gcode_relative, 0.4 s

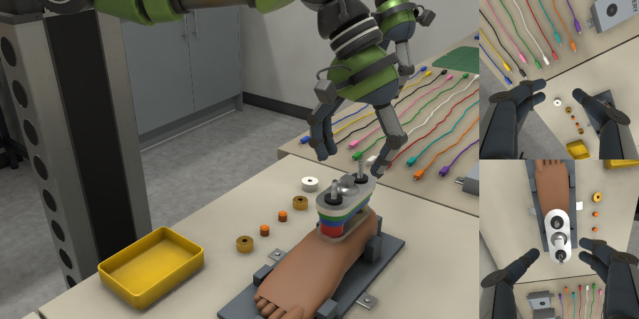R 615 3 177, -4 0 -100, -100 3 4, 60, tips 0 -39 145, 12 38 146, -12 38 146. L 536 272 191, 0 0 -100, 84 -54 0, 40, tips 0 29 145, 12 -28 147, -12 -28 146. Base. Camera 865 -500 464, -60 65 -47, 75 66 -4

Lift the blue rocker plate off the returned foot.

T1 G91 G1 X-2.0 Y-0.7 Z-49.6 A0.0 B0.0 C0.5 S60.8
T2 G91 G1 X0.0 Y0.0 Z0.0 A0.0 B0.0 C0.0 S40.9
